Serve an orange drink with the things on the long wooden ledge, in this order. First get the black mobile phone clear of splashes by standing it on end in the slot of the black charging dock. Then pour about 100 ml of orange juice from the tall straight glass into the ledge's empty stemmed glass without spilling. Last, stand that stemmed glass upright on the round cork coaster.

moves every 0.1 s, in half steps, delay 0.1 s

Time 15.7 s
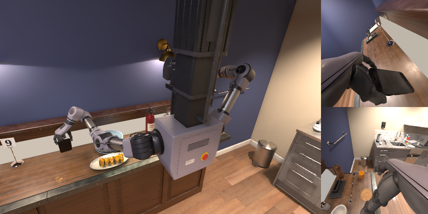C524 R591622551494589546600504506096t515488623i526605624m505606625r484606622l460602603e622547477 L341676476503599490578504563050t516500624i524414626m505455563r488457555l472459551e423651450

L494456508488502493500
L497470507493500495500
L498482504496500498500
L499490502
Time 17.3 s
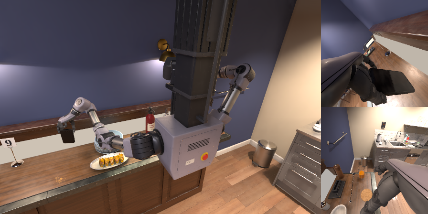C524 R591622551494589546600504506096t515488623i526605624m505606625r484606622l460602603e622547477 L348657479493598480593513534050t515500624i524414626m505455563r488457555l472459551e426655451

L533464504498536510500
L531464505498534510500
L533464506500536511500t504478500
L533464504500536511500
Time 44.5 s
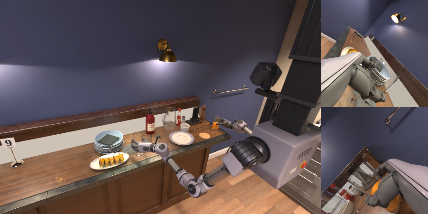C524 R648695599401512504504500600053t515513624i524580625m505582625r486582621l465580610e716687493 L467684498454517587588500547076t515497626i525405627m505406626r485406621l462407607e561694407

R500494500 L503498497t502476499i499511500m500505500r500501500
R500480500 L507494490t502476498i499513500m500509500r500502500l500501501
R500460500 L510492482501500498500t502475498i499514501m500510500r500503500l500502501
R494442499502498501500 L513484475
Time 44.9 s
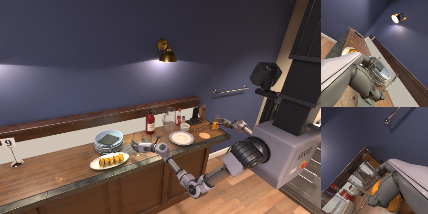C524 R648694598401512504504501600053t515513624i524580625m505582625r486582621l465580610e716687493 L468684496454517587588500547074t515494626i525406626m505404625r485407621l462407607e561695406

R483432499502496501500 L516472468
R462426496500494500500 L522458466500502500500t503474498i499515501m500511500
R440432493500490500500 L524446469500504500500
R423438492500486500500 L533446480499510502500
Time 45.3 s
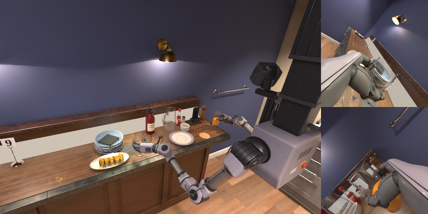C524 R644680598401512501501500600053t514513624i524580625m505582625r486582621l465580610e714686494 L472678489455517587589499546073t514494626i525406626m505404625r485408621l463409608e561696398

R413440490502484501500 L550454491499518502500
R409442488502484501500 L566468503500524500500t504474498
R409446488500484500500 L576482516500530500500
R409442488500484500500 L583488525500536500500
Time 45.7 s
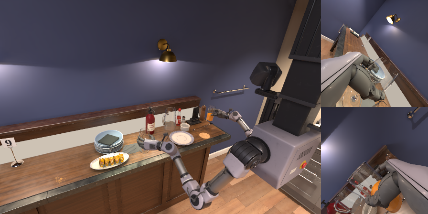C524 R626668595401512490490500599053t514513624i524580625m505582625r486582621l465580610e700684499 L483669487465518592594500535073t515494626i525406626m505404625r485408621l463409608e563697391

R408442490500484500500 L583490534500538500500
R406442489500484500500 L580490542502538501500
R406444489500484500500 L575490548502538501500
R409444488500484500500 L573490552500538500500
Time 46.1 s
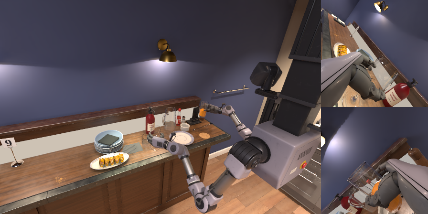C524 R605656592403512478477500597053t514513624i524580625m505582625r486582621l465580610e682677504 L502667494491517598600500509073t515494626i525406626m505404625r485408621l463409608e570700391

R405442487500484500500t504531493 L571490557500540500500
R413446490501486498500 L567490562500540500500
R422452490502488501500 L565488566500538500500
R441464494502490501500 L563490569500538500500
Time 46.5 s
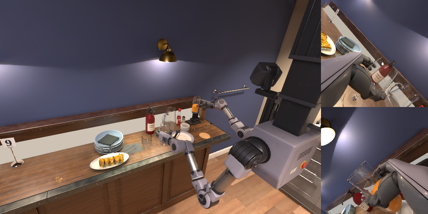C524 R585644589407512466466500594053t515513624i524580625m505582625r486582621l465580610e667664509 L519665506519517597598500481073t515494626i525406626m505404625r485408621l463409608e575702399

R460474496500494500500 L565490575500540500500
R481486498501498498500 L561490575500538500500
R492494499 L562490578500538500500
R499498502500500500500 L560490577500536500500
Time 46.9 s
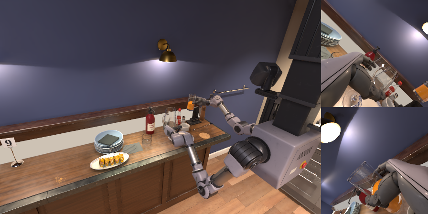C524 R576638587409512461461500592053t515513624i524580625m505582625r486582621l465580610e661657511 L534663521545517588589500454073t515494626i525406626m505404625r485408621l463409608e577699413

L561488579498538499500
L563488580498538499500
Rt502532493i499482497m500488498r500496500 L562490578500536500500
L564490578501536498500
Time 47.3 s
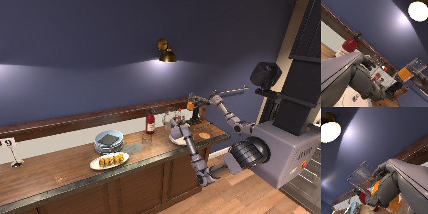C524 R576638587409512461461500592053t515513624i524580625m505582625r486582621l465580610e661656511 L549661537568518571573500431073t515494626i525406626m505404625r485408621l463409608e578693428

L565490576501538498500
L561490570500534500500
L558490563498530499500
L545492546498524499500
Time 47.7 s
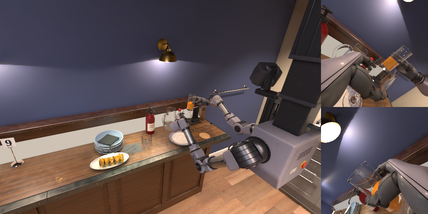C524 R576638587409512461461500592053t514513624i523580625m505582625r486582622l465580610e661656511 L564659552585517550551500414073t515494626i525406626m505404625r485408621l463409608e577683443

L530496531499516502500
L516498518499508502500
hold
L501498503
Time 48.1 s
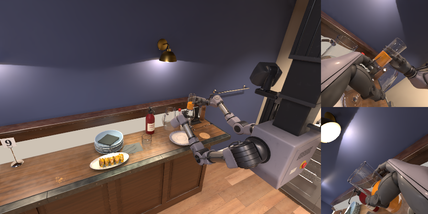C524 R576638587409512461461500592053t514513624i523580625m505582625r486582622l465580610e661656511 L571658559591518539539500408073t515494626i525406626m505404625r485408621l463409608e577677450

hold
hold
hold
hold
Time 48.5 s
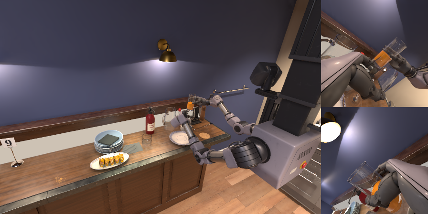C524 R576638587409512461461500592053t514513624i523580625m505582625r486582622l465580610e661656511 L572658559591518539539500408073t515494626i525406626m505404625r485408621l463409608e577676450

R500496504 L498500504
hold
hold
hold
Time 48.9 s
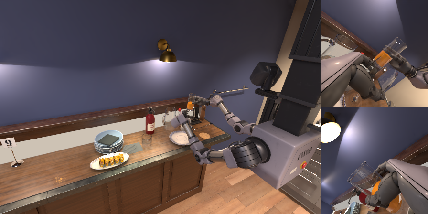C524 R576638588409512461461500592053t514513624i523580625m505582625r486582622l465580610e661656511 L572658559591518539539500408073t515494626i525406626m505404625r485408621l463409608e577676451

B501499499
B505493489
B513481473
B521469456
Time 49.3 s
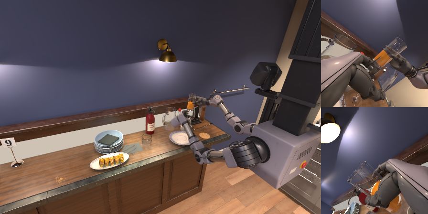C524 R578638589408512462462500592053t514513624i523580625m505582625r486582622l465580610e663656512 L573658561591518538538500408073t515494626i525406626m505404625r485408621l463409608e578676453

B526460444
B527457439
B526459442
Rt504533493l500499500 B522467453
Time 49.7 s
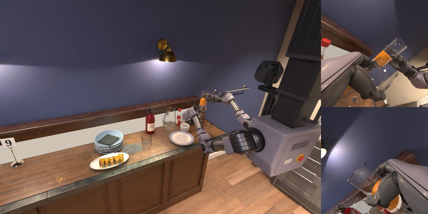C524 R618638616403512477477499597053t514513624i523580625m505582625r486583622l465580610e689656526 L608658588596518523523500403073t515494626i525406626m505404625r485408621l463409608e596676480

R495500498 B514479470
hold
hold
hold
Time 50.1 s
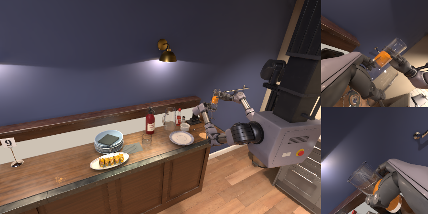C524 R646638629402512487486499599053t514513624i523580625m505582625r486583622l465580609e706656532 L634657603598517513513500401073t515494626i525406626m505404625r485409621l463409608e610676496

hold
hold
hold
hold
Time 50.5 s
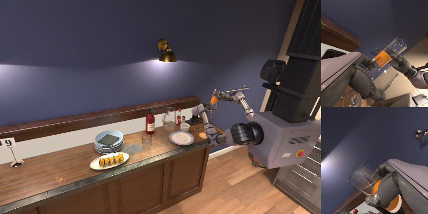C524 R643638628402512486486500599053t514513624i523580625m505582625r486583622l465580609e705656532 L632658602597518514514500401073t515494626i525406626m505404625r485409621l463409608e609676495

hold
hold
R500498500503500499500
R500498500508500497500
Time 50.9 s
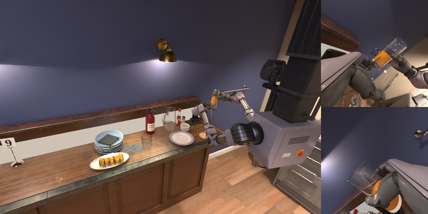C524 R643638628402512486486500599053t514513624i523580625m505582625r486583622l465580609e705656532 L632658602597518514514500401073t515494626i525406626m505404625r485409621l463409608e609676495

R500496500516500494500
R500496500523500493500
R500496500528500491500
R498496499531500490500
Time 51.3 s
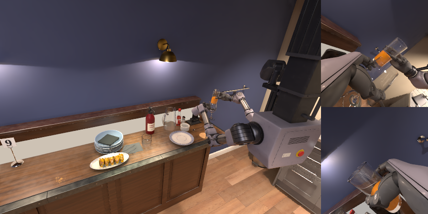C524 R643638628402517488486489598053t514513624i523580625m505582625r486582622l465580609e705656532 L632658602597518514514500401073t515494626i525406626m505404625r485409621l463409608e609676495

R499496497532500488500t505533493l500499500
R500496496532500488500
R498496495532500488500
R498494495533500488500
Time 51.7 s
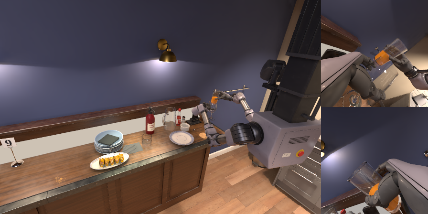C524 R643638628404527493484470594053t515513624i523580625m505581625r486582622l465580609e705658531 L632658602597518514514500401073t515494626i525406626m505404625r485409621l463409608e609676495

R497494492533500490500
R497496492533500488500
R498498490532500488500 Lt503474497i500514500m499510499
R496496489532500488500
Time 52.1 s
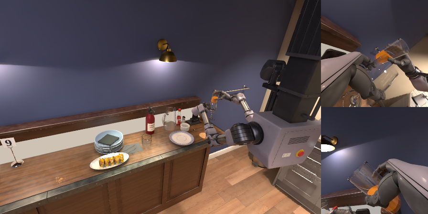C524 R643638626407538502480447582053t516512624i523580625m505581625r486582622l465579609e705660530 L632658602597518514514500401073t515494626i525406626m505404625r485409621l463409608e609676495

R495498487531500490500
R495498487533500490500t502533493l500499500
R495498487531500490500
R496496489526500490500
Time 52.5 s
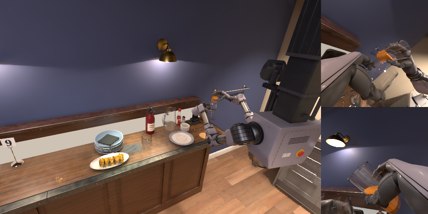C524 R642638624411544512475431568053t516512624i523580625m505581625r486581622l465579609e705663528 L632658602597518514514500401073t516494625i525406626m505405625r485409621l463409608e609676495

R497498492518498493500
R499498497511498496500
R500498500t501533493l500499500
R500496500 Li500514502m499510500
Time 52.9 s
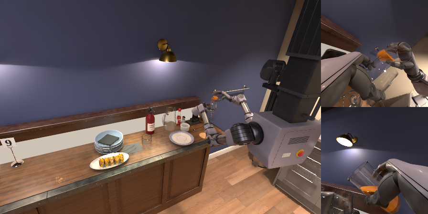C524 R641639622413547518471423557053t516512624i523579625m505581625r486581622l465578609e704665527 L632658602597518514514500401073t516494625i525406626m505405625r485409621l463409608e609676495

hold
Li500514501m499510500
hold
hold
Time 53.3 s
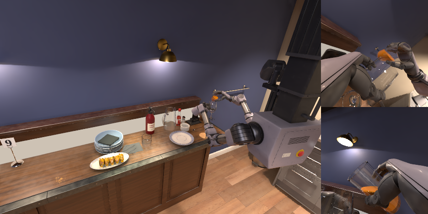C524 R641639622413547518471423557053t515512624i523579625m505581625r486581622l465578609e704665527 L632658602597518514514500401073t516494625i525406626m505405625r485409621l463409608e609676495

hold
R498496499t500533493i499484498l500499500
hold
hold
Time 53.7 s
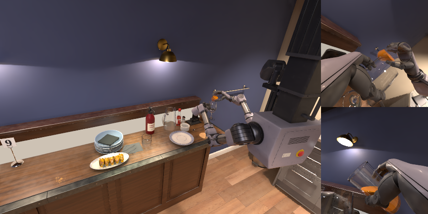C524 R641638622413547518471423557053t515512624i523579625m505581625r486581622l466578609e704665527 L632658602597518514514500401073t516494625i525406626m505405625r485409621l463409608e609676495

hold
R499498502504500500500
R497498501507500499500
R495498502508500497500 Li500514501m499510500
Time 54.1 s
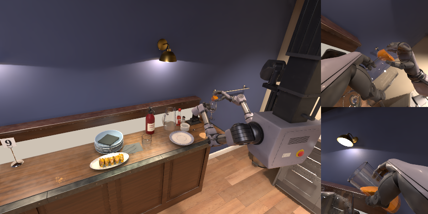C524 R641638622413546519471423556053t514512624i523579625m505581625r486581622l465578609e704665527 L632658602597518514514500401073t516494625i525406626m505405625r485409621l463409608e609676495

R489496504513502495500
R487494505516502494500 Lt502474498i500514501m499510500
R488496503518500495500t503534492i499483497m500488498r500496500l500498500 Li500514501m499510500
R489498504518500495500 Li500514501m499510500
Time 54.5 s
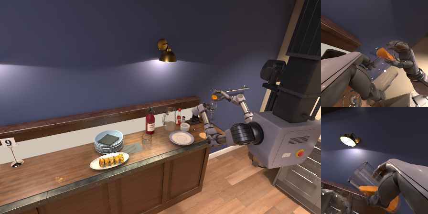C524 R639638622415547523469419550053t514512624i523579625m505581625r486581622l465578609e703664527 L632658602597518514514500401073t516494625i525406626m505405625r485409621l463409608e609676495

R492498503516500494500 Lt503473498i500514501m499510500
R495494502511500494500 Li500514501m499510500
R496494500509500495500 Li500514501m499510500
R498494499508500497500 Li500514501m499510500
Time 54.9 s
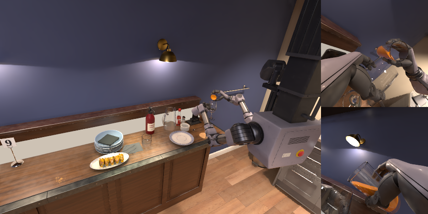C524 R637638623417548528465416541053t514511624i523578625m505580626r486581622l466577609e702663527 L632658602597518514514500401073t515494625i525406626m505405625r485409621l463409608e609676495

R500496500507500499500 Li500514501m499510500
R500496500507500499500 Li500514501m499510500
R500494500508500497500 Li500514501m499510500
Li500514501m499510500
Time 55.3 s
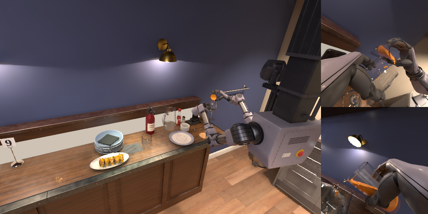C524 R637637623418548531464414536053t515511624i523578625m505580626r486581622l466577609e702663527 L632658602597518514514500401073t515494625i525406626m505404625r485409621l463409608e609676495

R500494500505500498500 Li500514501m499510500
R500494500508500497500 Li500514501m499510500
R500494500508500497500 Li500514501m499510500
R500494500508500497500 Li500514501m499510500
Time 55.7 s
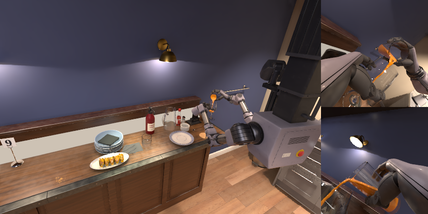C524 R637637623419548533462413532053t515511624i523578625m505580626r486581622l466577609e702663527 L632658602597518514514500401073t515494625i525406626m505404625r485409621l463409608e609676495

Lt504473498i500514501m499510500
R500494500505500498500 Li500514501m499510500
R498494499508500497500 Li500514501m499510500
R498494499508500497500 Li500514501m499510500
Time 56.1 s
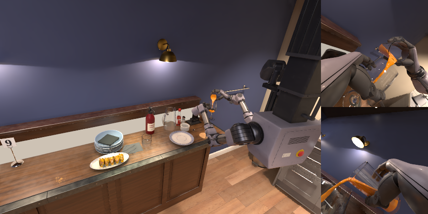C524 R637636623420548535461413529053t515511624i523578625m505580626r486581622l466577609e702663527 L632658602597518514514500401073t516494626i525406626m505405625r485409621l463409608e609676495

R500496500507500499500 Li500514501m499510500
R501494498507500499500 Li500514501m499510500
R501494498506500496500 Li500514501m499510500
R498496499506500496500 Li500514501m499510500
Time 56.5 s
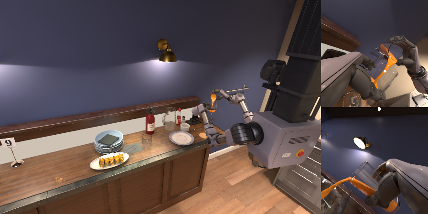C524 R636635623420547538460412525053t515511624i523578625m505580626r486581622l466577609e702663527 L632658602597518514514500401073t516494626i525406626m505405625r485409621l463409608e609676495

R500496500505500498500 Li500514501m499510500
R500496500505500498500 Lt502473497i500514501m499510499
R500496500 Li500514501m499510499
R500496500503500499500 Li500514501m499510500
